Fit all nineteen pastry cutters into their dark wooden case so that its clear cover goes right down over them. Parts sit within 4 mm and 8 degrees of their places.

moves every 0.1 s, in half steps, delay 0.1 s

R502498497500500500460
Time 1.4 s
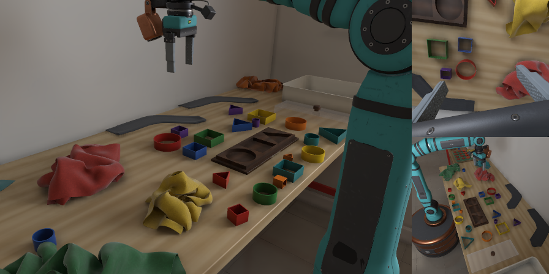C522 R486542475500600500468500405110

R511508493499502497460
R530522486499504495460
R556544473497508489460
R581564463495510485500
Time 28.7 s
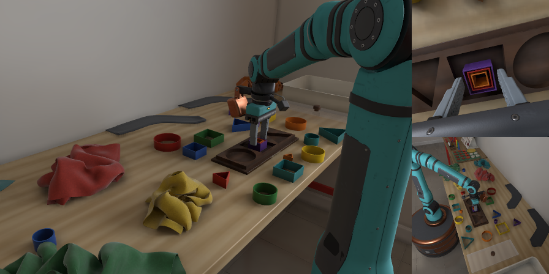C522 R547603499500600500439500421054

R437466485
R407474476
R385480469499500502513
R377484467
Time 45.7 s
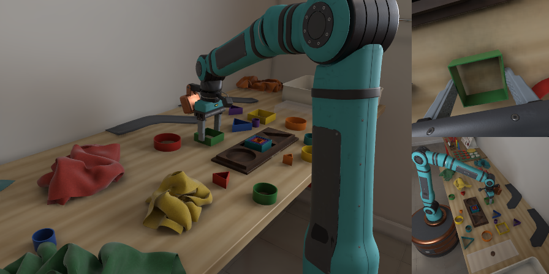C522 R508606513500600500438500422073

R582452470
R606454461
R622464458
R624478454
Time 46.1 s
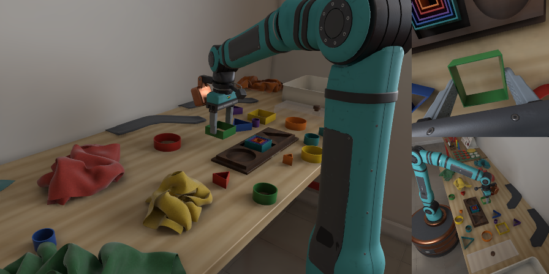C522 R522598508500600500438500422073

R616490456
R601498461
R579504471
R555508480
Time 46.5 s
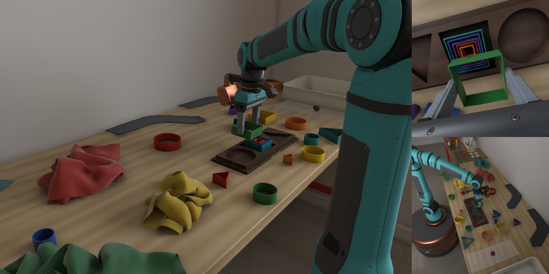C522 R542597501499600500438500422073

R531506488
hold
hold
R501498498500498500500
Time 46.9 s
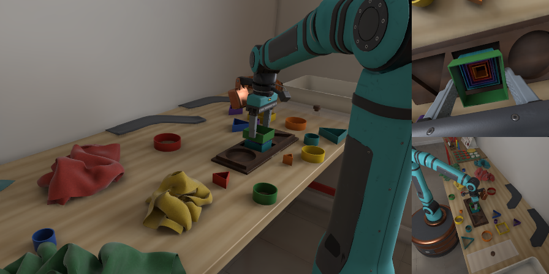C522 R547598499500600500438500422073

hold
hold
R502510497
R502524497
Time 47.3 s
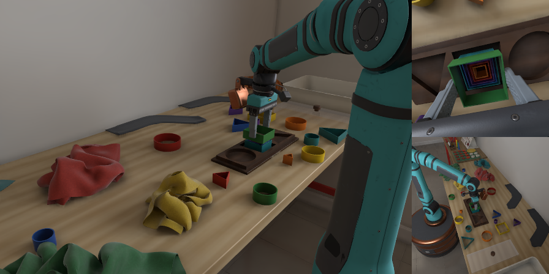C522 R547599499500600500439500421073

R502538497
R501542498
R501536498
R501526498
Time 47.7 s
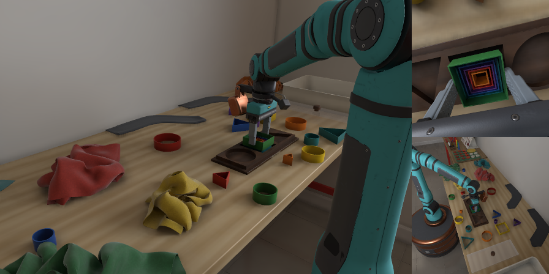C522 R547606499500600500439500421073

hold
hold
hold
R502500497500500500510
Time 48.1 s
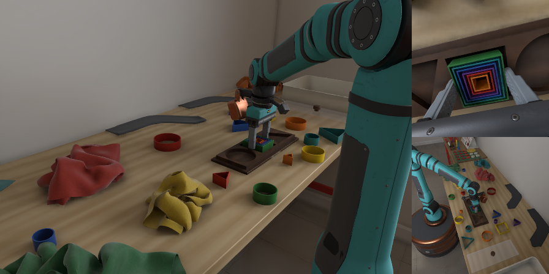C522 R547608499500600500439500421073

hold
R501498498
hold
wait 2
R501492498
